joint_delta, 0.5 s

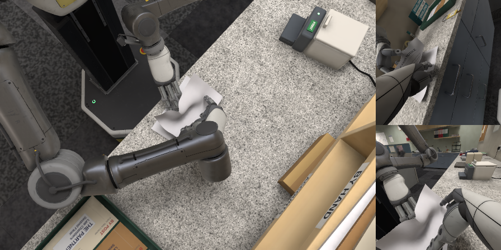R joints 50 34 -60 91 107 -76 -27, 475 -39 62, -58 -6 -81, -6 100 -3, 73, tips 9 -10 133, 17 112 134, 7 47 80, -11 43 72. L joints 29 25 -96 127 -10 -98 62, 324 7 -2, 8 27 -96, -82 57 9, 39, tips 30 -105 101, 29 -155 104, 5 -165 110, -19 -156 105. Torso joints 851. Camera 623 -233 953, -15 17 -97, 75 66 -1

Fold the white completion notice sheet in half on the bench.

R486498494505449536468499t500501500i500500500r500500500 L500499502500506498499499t500500501i500500501m500502502r499499499
